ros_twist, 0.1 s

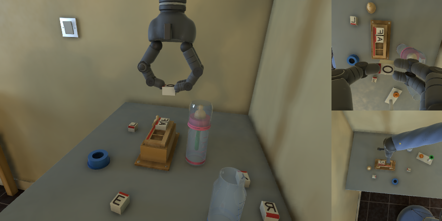R 565 -585 216, -1 -1 -100, 17 -98 1, 27, tips 0 -26 158, 15 24 159, -15 23 159. Base. Camera 123 -755 365, 85 34 -41, 39 -92 3

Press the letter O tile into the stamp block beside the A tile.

twist: {linear: {x: 0.041, y: 0.111, z: -0.210}, angular: {x: 0.00, y: 0.00, z: 0.00}}
gripper: {position: 0.012}
thumb: {thumb_x: 0.000, thumb_y: 0.000, thumb_z: 0.000}
index: {index_x: 0.000, index_y: 0.000, index_z: 0.000}
middle: {middle_x: 0.000, middle_y: 0.000, middle_z: 0.000}
cmd_vel: {linear: {x: 0.000, y: 0.000}, angular: {z: 0.00}}
